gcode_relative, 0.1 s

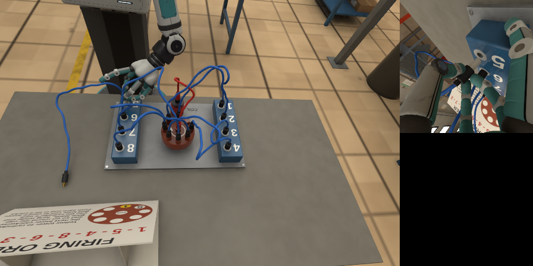R 478 173 912, 46 -63 -62, 83 56 5, 16, tips 0 -16 146, 88 -29 145, 8 12 145, -11 13 146, -90 -29 145. Base. Camera 1021 379 1537, -54 9 -84, -2 99 12

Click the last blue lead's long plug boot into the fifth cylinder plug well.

G91 G1 X-0.4 Y-0.2 Z-1.2 A-0.9 B0.2 C-0.2 S0.5
